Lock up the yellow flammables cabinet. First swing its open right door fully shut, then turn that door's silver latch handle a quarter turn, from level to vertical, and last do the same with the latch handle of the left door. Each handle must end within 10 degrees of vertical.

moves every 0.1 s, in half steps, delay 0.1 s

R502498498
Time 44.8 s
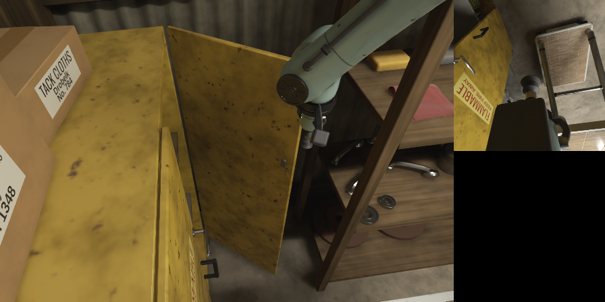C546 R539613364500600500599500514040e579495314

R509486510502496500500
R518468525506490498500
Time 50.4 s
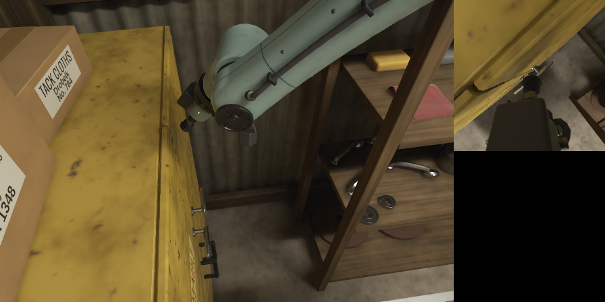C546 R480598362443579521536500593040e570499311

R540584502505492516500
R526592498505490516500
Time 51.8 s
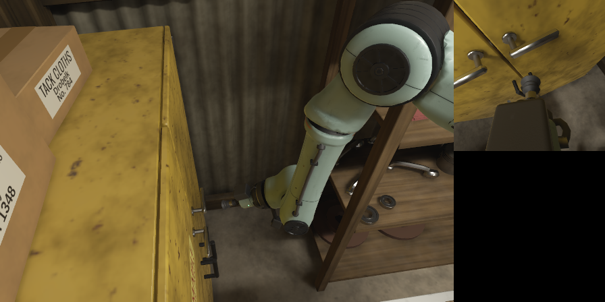C546 R494666362415551511513500599040e551548336

Re500502502
hold
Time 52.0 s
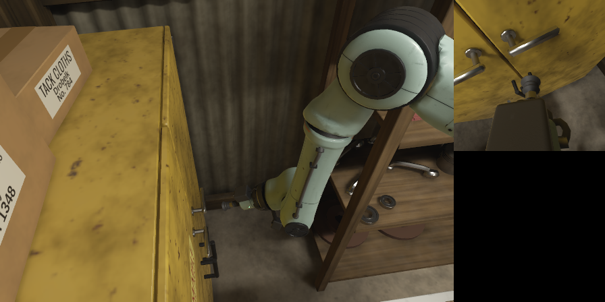C546 R494666362414550512513500599040e551550337

R498498500
R483508515
R466518530
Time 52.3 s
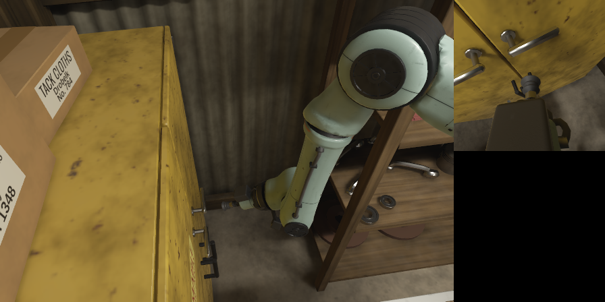C546 R494666363414550512513500599040e551550337

R452526539
R446530537
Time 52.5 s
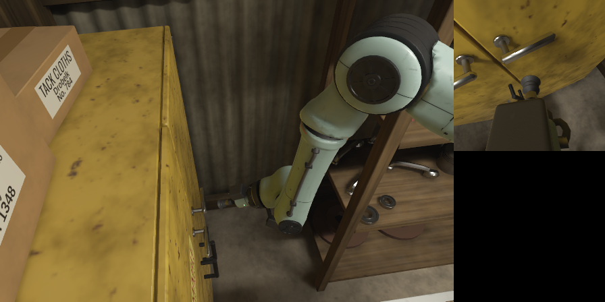C546 R490669366414550512513500599040e551553338

R443532525
R445526513e483550491
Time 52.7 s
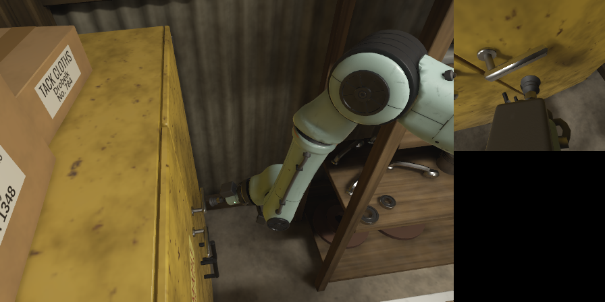C546 R484672370414550511513500599040e550559339

R460496508e489516489
R480464507e498480494
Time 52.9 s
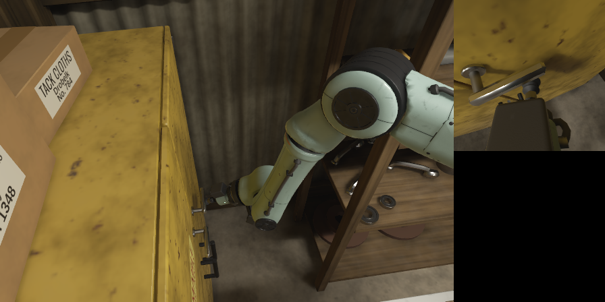C546 R477676372414550511513500599040e548565338

R494448502500500502500e504460496
R498442498
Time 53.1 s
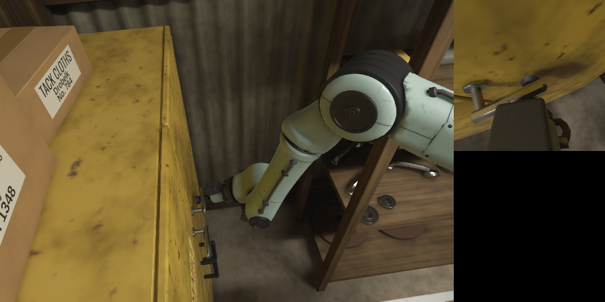C546 R475673373414551512513500599040e548563337

R501442488
R503446478
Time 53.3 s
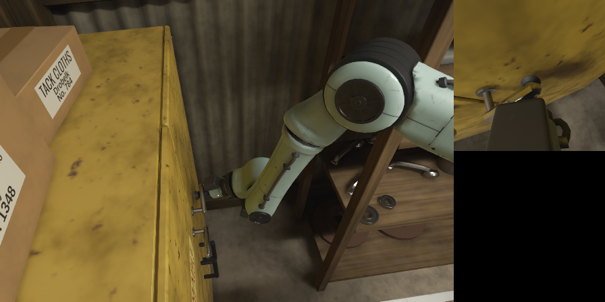C546 R475667373414550511513500599040e549558337

R502456470
R502464466
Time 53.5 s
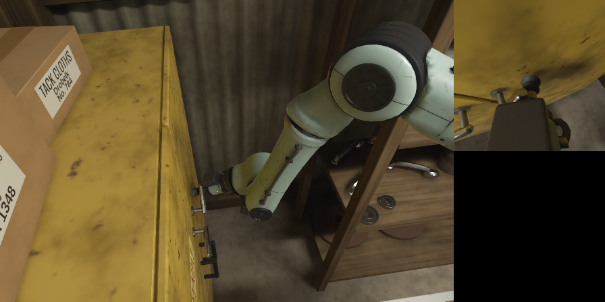C546 R475662371414550511513500599040e549552335

R504476466
R504486472
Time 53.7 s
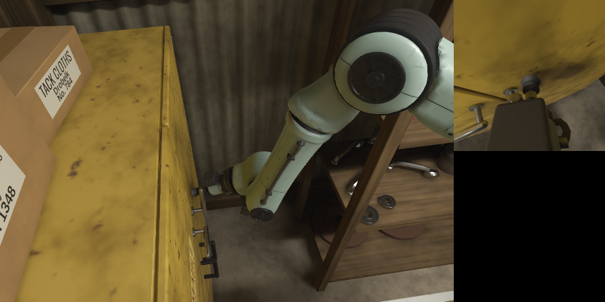C546 R475658368414549511513500599040e549548333

R503490482
hold
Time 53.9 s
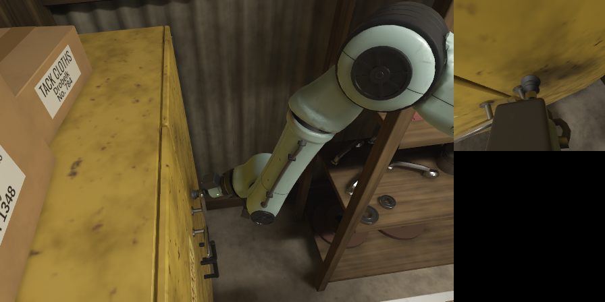C546 R476657365414550511513500599040e548546332

hold
R504492506
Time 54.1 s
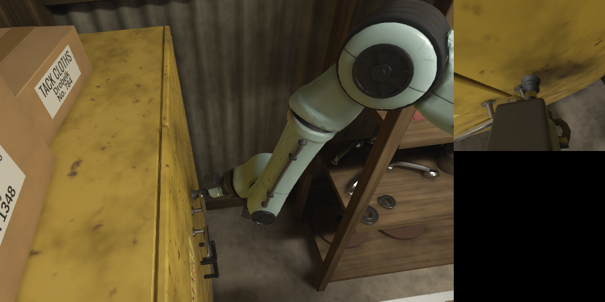C546 R476656365414550511513500599040e549546332

R513488519
R539476516
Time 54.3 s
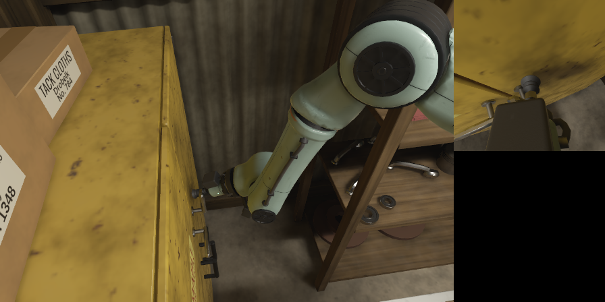C546 R476656366414550511512500599040e549546333

R558468497
R556484465e505466488
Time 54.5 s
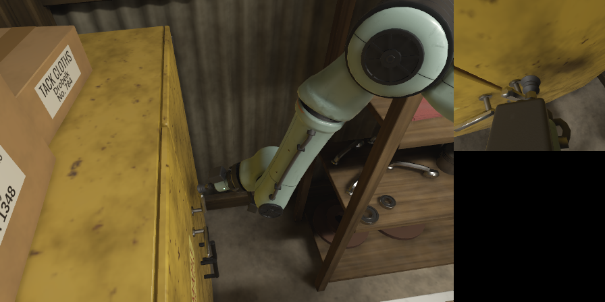C546 R481653367414550511513500599040e551543334

R544512437
R529534420
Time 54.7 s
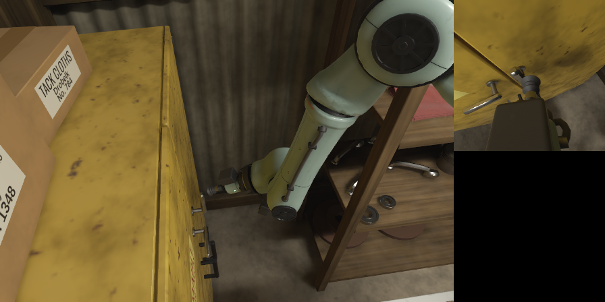C546 R487652362414550511513500599040e552539333

R517548413
R511554409
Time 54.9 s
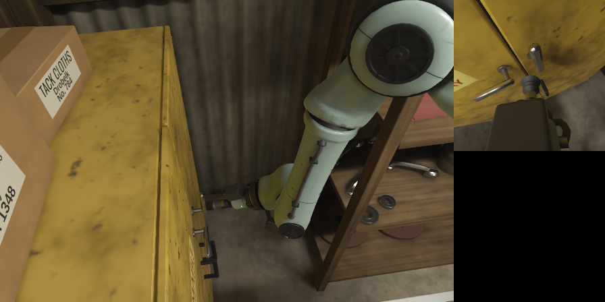C546 R490657353414550511513500599040e550540330

R509552411
R497554420e462546462
